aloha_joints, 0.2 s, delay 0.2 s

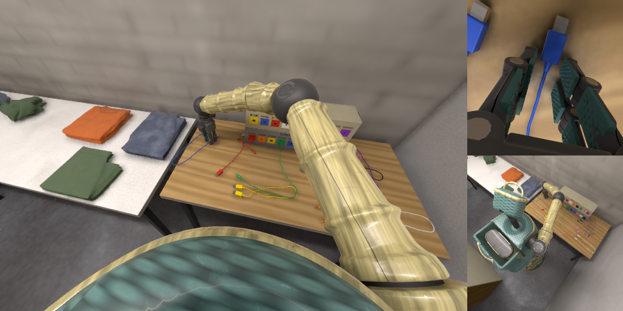R joints 100 -20 51 57 -62 -62 94, 767 361 22, 8 -4 -100, -43 -90 0, 28. Torso joints 676. Base. Camera 125 23 701, 62 19 -76, 30 -96 0
[1.738, -0.357, 0.899, 0.998, -1.080, -1.087, 1.642, 0.25, 0.676, 0.000, 0.000, 0.000]

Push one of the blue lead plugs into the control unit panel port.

[1.735, -0.365, 0.891, 0.991, -1.081, -1.089, 1.643, 0.00, 0.676, 0.000, 0.000, 0.000]
